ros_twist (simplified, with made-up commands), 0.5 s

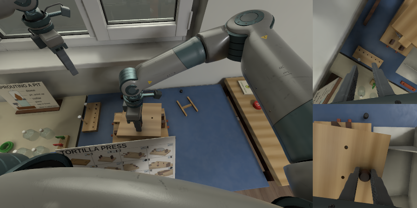R 356 132 167, -13 -3 -99, -98 -13 14, 28. L 484 433 347, 0 0 -100, -57 -82 0, 36. Base. Head 9 57. Camera 125 16 737, 53 9 -84, 16 -99 0

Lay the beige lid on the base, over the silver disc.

right_twist: {linear: {x: 0.000, y: 0.017, z: -0.077}, angular: {x: 0.02, y: -0.15, z: 0.21}}
right_gripper: {position: 0.017}
left_twist: {linear: {x: -0.001, y: -0.001, z: 0.001}, angular: {x: 0.00, y: 0.00, z: 0.00}}
left_gripper: {position: 0.036}
cmd_vel: {linear: {x: 0.000, y: 0.000}, angular: {z: 0.000}}
head: {pan: 0.00, tilt: 0.00}
